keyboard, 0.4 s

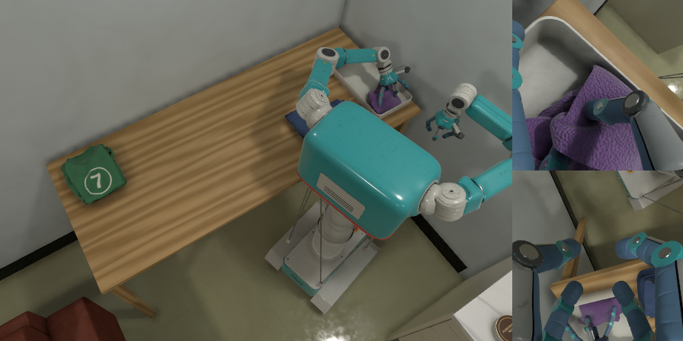R 682 1297 856, 0 100 0, -84 0 54, 42, tips 0 -28 124, 28 0 123, 0 28 123, -28 0 123. L 643 1512 1198, 47 73 -50, 33 -67 -67, 2, tips 0 -5 115, 75 0 122, 0 -20 124, -91 0 113. Base. Camera 2351, 0 88 47, 100 0 0

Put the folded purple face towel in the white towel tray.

L> a6 r18 w7 i2 j2 x1
